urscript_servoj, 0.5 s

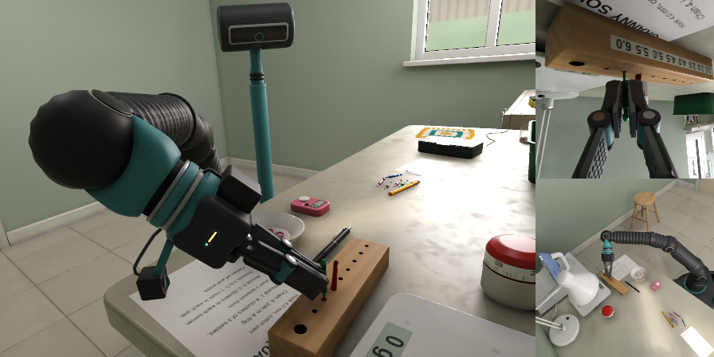R joints 3 35 50 49 95 -87, 711 143 61, 2 75 -66, -100 2 0, 5. Torso joints 97. Camera 991 91 261, -95 7 -32, 10 99 -8
servoj([0.0496, 0.6054, 0.8662, 0.8569, 1.6580, -1.5121])
rq_move(243)
set_torso([0.097])

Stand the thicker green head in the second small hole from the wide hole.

servoj([0.0503, 0.6013, 0.8959, 0.8542, 1.6420, -1.5318])
rq_move(254)
